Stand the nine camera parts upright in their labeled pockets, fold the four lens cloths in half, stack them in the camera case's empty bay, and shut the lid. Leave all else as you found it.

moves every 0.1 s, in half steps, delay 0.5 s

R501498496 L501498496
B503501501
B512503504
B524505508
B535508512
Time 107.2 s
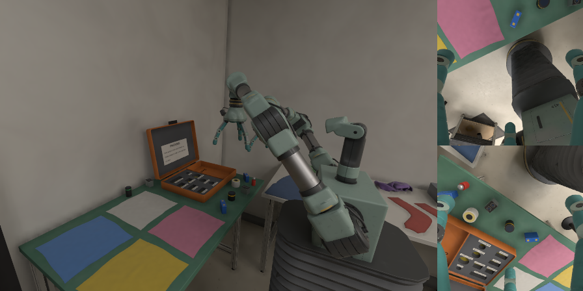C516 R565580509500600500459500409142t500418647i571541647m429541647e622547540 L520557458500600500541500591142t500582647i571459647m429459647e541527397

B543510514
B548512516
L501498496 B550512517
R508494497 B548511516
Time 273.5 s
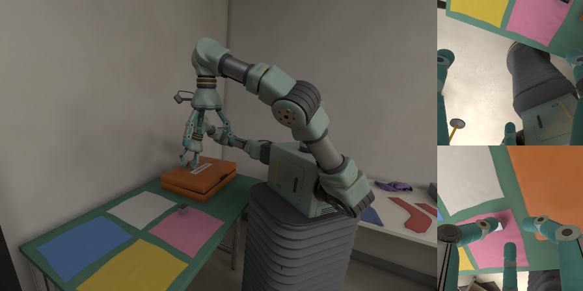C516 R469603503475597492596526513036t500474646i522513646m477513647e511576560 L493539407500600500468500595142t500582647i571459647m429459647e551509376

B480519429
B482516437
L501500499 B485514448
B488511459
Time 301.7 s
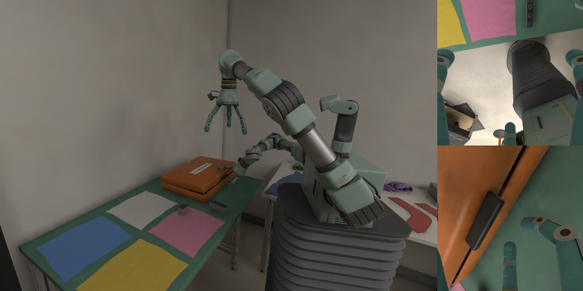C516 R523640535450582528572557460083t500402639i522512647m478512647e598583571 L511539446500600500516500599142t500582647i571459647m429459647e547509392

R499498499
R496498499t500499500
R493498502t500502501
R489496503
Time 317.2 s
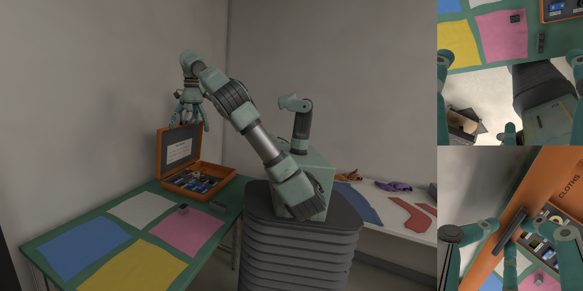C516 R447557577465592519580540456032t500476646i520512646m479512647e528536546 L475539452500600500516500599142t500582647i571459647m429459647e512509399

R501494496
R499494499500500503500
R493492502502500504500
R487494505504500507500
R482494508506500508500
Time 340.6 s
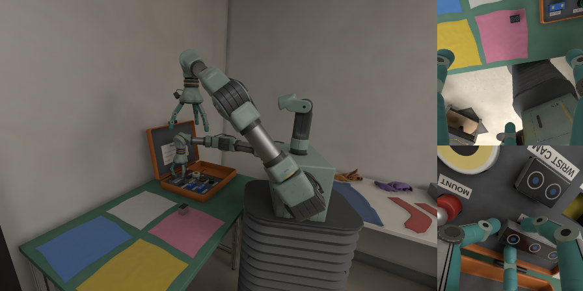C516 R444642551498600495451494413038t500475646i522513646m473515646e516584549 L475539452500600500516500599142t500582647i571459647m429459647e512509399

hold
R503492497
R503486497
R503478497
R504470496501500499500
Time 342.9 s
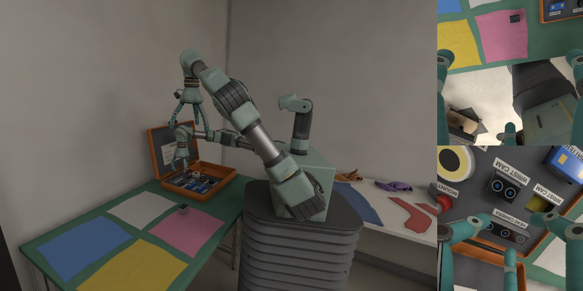C516 R448628539498600496451496413058t500463646i532518646m468519646e519577552 L475539452500600500516500599142t500582647i571459647m429459647e512509399

R530496374501500499500
R530496374
R531498376501500499500
R531498376501500499500
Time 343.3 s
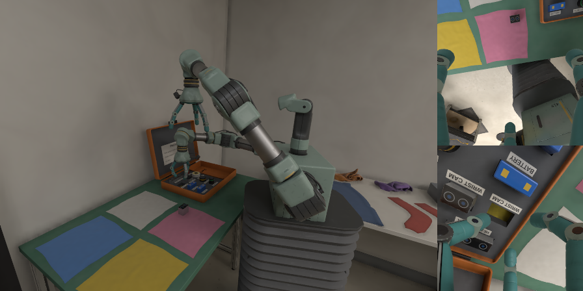C516 R453628519498600497452497413058t500463646i532518646m468519646e518578551 L475539452500600500516500599142t500582647i571459647m429459647e512509399

R530500377
R527504386501500499500
R525512403501500499500
R517526431
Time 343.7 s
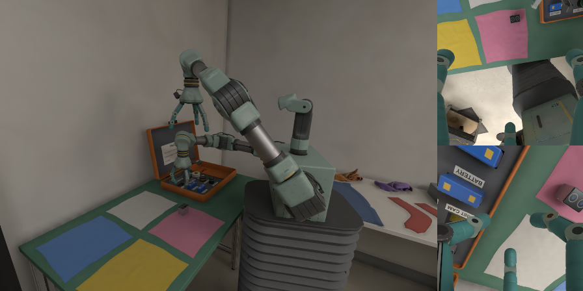C516 R457628498499600498452498413058t500463646i532518646m468519646e512581544 L475539452500600500516500599142t500582647i571459647m429459647e512509400

R513538460
R506540481
R503532494
R501518499
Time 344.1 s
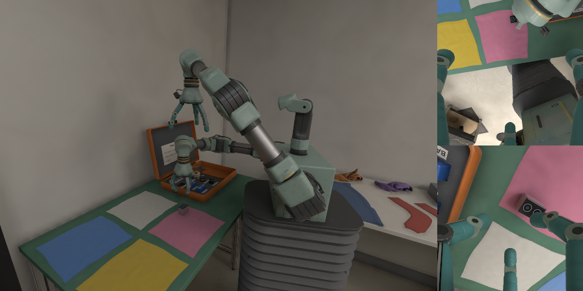C516 R462628478500600499451499413058t500463646i532518646m468519646e506582534 L475539452500600500516500599142t500582647i571459647m429459647e512509400

hold
hold
hold
hold
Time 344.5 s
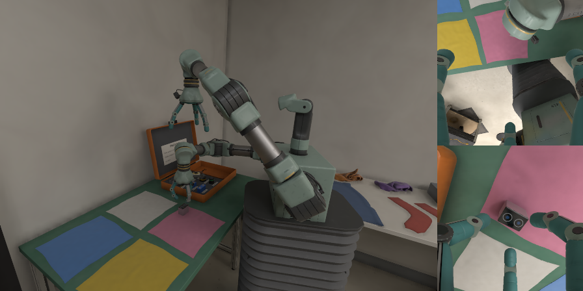C516 R463634471500600500451500413058t500463646i532518646m468519646e503586528 L475539452500600500516500599142t500582647i571459647m429459647e512509400

hold
hold
R501498501
hold
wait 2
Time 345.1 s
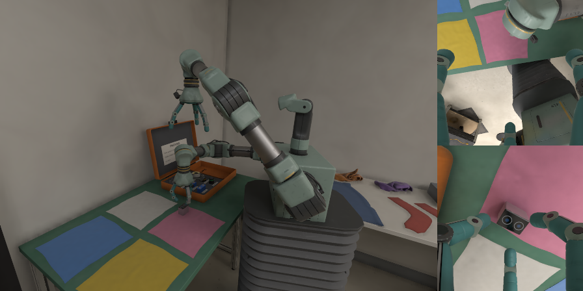C516 R463636471500600499451500413058t500463646i532518646m468519646e503588528 L475539452500600500516500599142t500582647i571459647m429459647e512509400

R501500499
R501506499
R503512497
R503518497
R503524497
R503528497
R501528496
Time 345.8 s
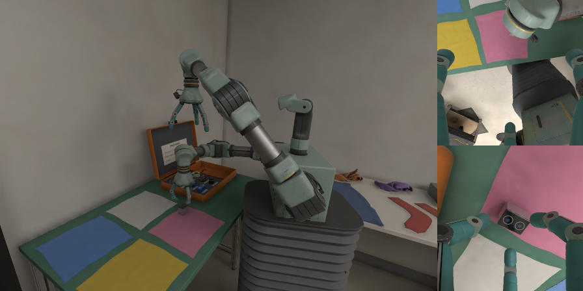C516 R463636472500600499451500413058t500463646i532518646m468519646e503588529 L475539452500600500516500599142t500582647i571459647m429459647e512509400

R501524496
R503518497
R501510499
R501504499
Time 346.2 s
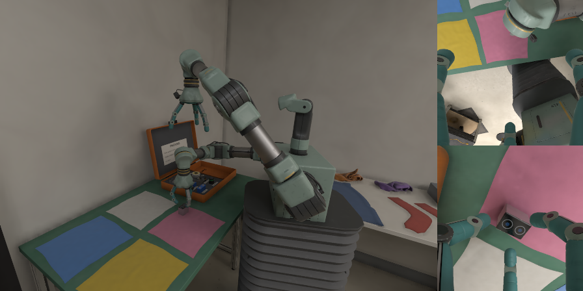C516 R463640471500600499451500413058t500463646i532518646m468519646e503590528 L475539452500600500516500599142t500582647i571459647m429459647e512509400

R501500499
hold
hold
Rt500503500i497499500m503498500
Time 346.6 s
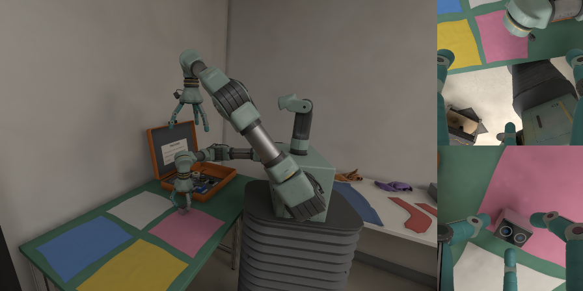C516 R463645471500600499451500413058t500463646i532518646m468519646e504593528 L475539452500600500516500599142t500582647i571459647m429459647e512509400

Rt500504500i496498500
Rt500504500m504498500
Rt500504500i497498500m504498500
Rt500504500i497498500m504498500
Rt500504500i497498500m503498500
Rt500504500i497498500m503498500
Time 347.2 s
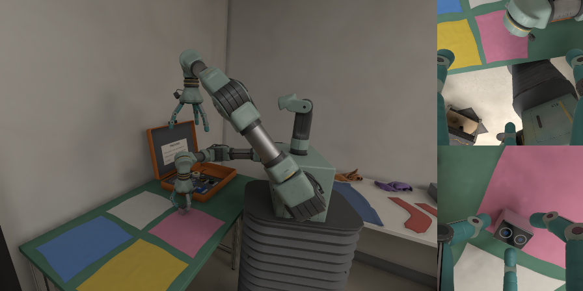C516 R463645471500600499451500413055t500465646i531518646m469518646e504594528 L475539452500600500516500599142t500582647i571459647m429459647e512509400

Rt500504500i497498500m503498500
Rt500504500i497498500m503498500
Rt500504500i497498500m503498500
Rt500504500i497498500m504498500
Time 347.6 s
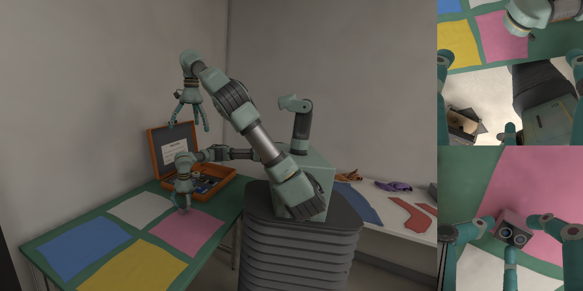C516 R463645471500600499452500413045t500470646i527515646m474516646e504594528 L475539452500600500516500599142t500582647i571459647m429459647e512509400

Rt500499500i500501500m500499500
Rt500503499i494498498m505497498
Rt500508497i489495496m511494495
Rt500510496i487493494m514493494
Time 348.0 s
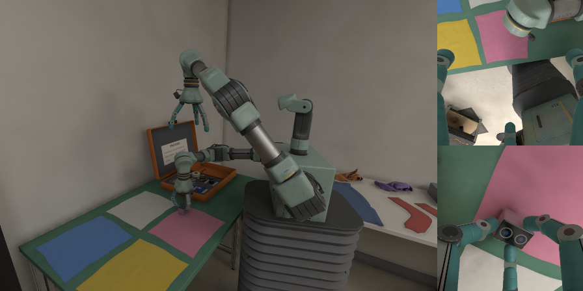C516 R463645471500600499451500413037t500475646i524513646m477514646e504594528 L475539452500600500516500599142t500582647i571459647m429459647e512509400

hold
hold
Ri488494495
hold
hold
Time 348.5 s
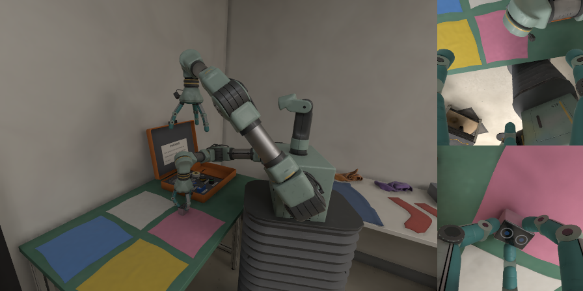C516 R463645471500600499451500413033t500477646i522512646m478512646e504594528 L475539452500600500516500599142t500582647i571459647m429459647e512509400

R503488500
R503476500
R501458499i487495495
R501444499
R501428501
